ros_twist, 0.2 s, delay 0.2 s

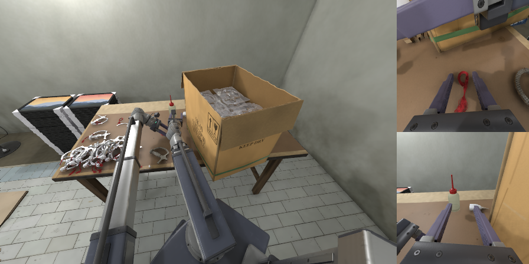R 561 -565 125, 65 -73 -20, -76 -64 -11, 53. L 549 -484 15, -62 -42 -66, -56 83 1, 46. Camera 10 -68 640, 44 -59 -68, -80 -60 0

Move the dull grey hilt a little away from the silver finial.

right_twist: {linear: {x: 0.000, y: 0.000, z: 0.000}, angular: {x: 0.00, y: 0.00, z: 0.00}}
right_gripper: {position: 0.053}
left_twist: {linear: {x: -0.009, y: 0.020, z: 0.045}, angular: {x: -0.11, y: 0.19, z: 0.17}}
left_gripper: {position: 0.030}
